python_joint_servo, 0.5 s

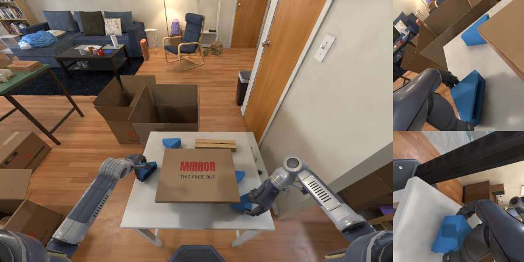R joints 80 49 -97 84 93 -96 -153, 334 -233 47, 23 44 -87, -89 46 0, 72, tips 16 3 125, 23 90 126, 6 91 125, -10 43 56, -22 42 51. L joints 82 32 -94 99 19 -60 22, 482 273 49, 0 0 -100, -100 -6 0, 73, tips 15 -3 125, 24 -91 126, 6 -90 125, -10 -42 56, -22 -41 51. Torso joints 605. Base. Head 0 46. Camera 113 0 708, 70 0 -72, 0 -100 0
right.servo_j([1.388, 0.850, -1.698, 1.473, 1.616, -1.680, -2.673])
right.gripper.move(0.072)
right.move_thumb(0.016, 0.003, 0.125)
right.move_index(0.023, 0.090, 0.126)
right.move_middle(0.006, 0.091, 0.125)
right.move_ring(-0.010, 0.043, 0.056)
right.move_little(-0.022, 0.042, 0.051)
left.servo_j([1.430, 0.564, -1.637, 1.719, 0.337, -1.053, 0.387])
left.gripper.move(0.073)
left.move_thumb(0.015, -0.003, 0.125)
left.move_index(0.024, -0.091, 0.126)
left.move_middle(0.006, -0.090, 0.125)
left.move_ring(-0.010, -0.042, 0.056)
left.move_little(-0.022, -0.041, 0.051)
torso.move(0.605)
base.move(0.000, 0.000, 0.000)
head.move(0.000, 0.799)

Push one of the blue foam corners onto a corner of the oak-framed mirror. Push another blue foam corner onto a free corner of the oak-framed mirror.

right.servo_j([1.420, 0.934, -1.633, 1.497, 1.687, -1.778, -2.680])
right.gripper.move(0.058)
right.move_thumb(0.016, 0.032, 0.123)
right.move_index(0.023, 0.077, 0.126)
right.move_middle(0.006, 0.074, 0.123)
right.move_ring(-0.010, 0.043, 0.055)
right.move_little(-0.021, 0.041, 0.052)
left.servo_j([1.309, 0.667, -1.515, 1.808, 0.423, -1.189, 0.431])
left.gripper.move(0.058)
left.move_thumb(0.016, -0.031, 0.123)
left.move_index(0.023, -0.075, 0.126)
left.move_middle(0.006, -0.077, 0.124)
left.move_ring(-0.011, -0.044, 0.055)
left.move_little(-0.022, -0.042, 0.051)
torso.move(0.604)
